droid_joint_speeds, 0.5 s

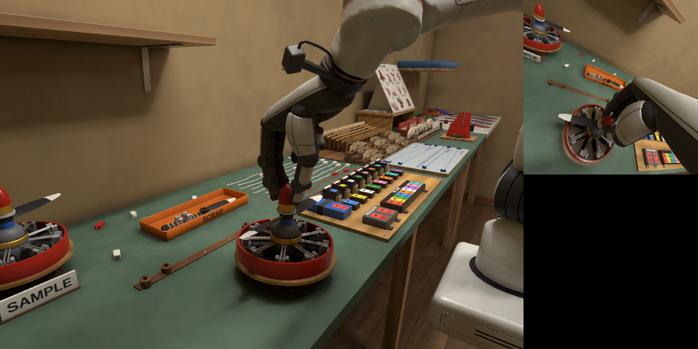R joints -63 1 102 -65 90 66, 396 381 145, 0 0 -100, 94 -33 0, 16, tips 20 47 176, 34 84 178, 9 83 178, -15 61 80, -31 59 73. Torso joints 327. Base. Camera 111 821 334, 59 -76 -29, -79 -62 1

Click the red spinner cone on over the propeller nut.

[0.00, 0.01, 0.03, 0.01, -0.04, 0.04, 1.00, 0.004, 0.026, -0.018, -0.001, -0.009, -0.005, -0.002, -0.016, -0.011, 0.000, 0.002, -0.002, -0.001, 0.000, -0.002, -0.002, 0.000, 0.000, 0.000]
